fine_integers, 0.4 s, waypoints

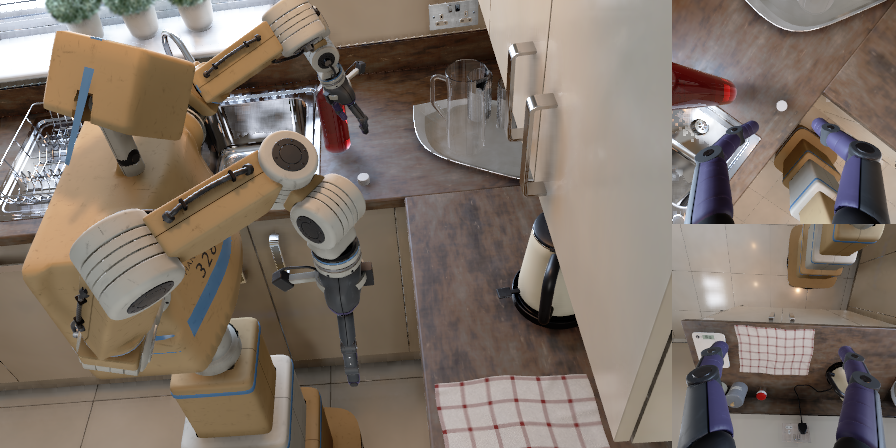R 358 -280 451, 0 0 -100, 0 100 0, 126, tips 0 -74 146, 0 74 147. L 346 505 216, 19 17 -97, 63 -77 -1, 62, tips 0 41 147, 0 -38 147. Camera 441 -826 1221, -10 70 -71, 99 0 -14
35812,-27993,45089,-13,-31396,-6,12610,0,-7437,14613,0,7361,14675,34608,50506,21614,-28498,-10147,-3661,6235,0,4121,14654,0,-3774,14680

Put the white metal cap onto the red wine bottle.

35808,-28065,45072,-13,-31400,-5,12610,0,-7436,14613,0,7360,14675,33120,49567,6984,-25441,-12758,-6507,6185,0,3971,14554,0,-3903,14656
